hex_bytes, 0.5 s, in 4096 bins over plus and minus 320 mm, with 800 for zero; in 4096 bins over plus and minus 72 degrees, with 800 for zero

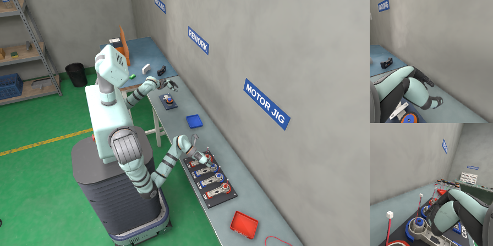R 140 1012 715, 62 78 8, 45 -27 -85, 0, tips 18 37 68, 14 40 105, 5 37 62. L -59 919 1278, 79 61 -9, -11 0 -99, 18, tips 13 -18 105, 12 -61 106, 5 -36 62. Base. Camera 1080, 0 70 71, 100 0 0

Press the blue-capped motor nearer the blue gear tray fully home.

7F17E588E800800800FFF800800800800800800800800800800800800800800800C70800800800800800800800800800800800800
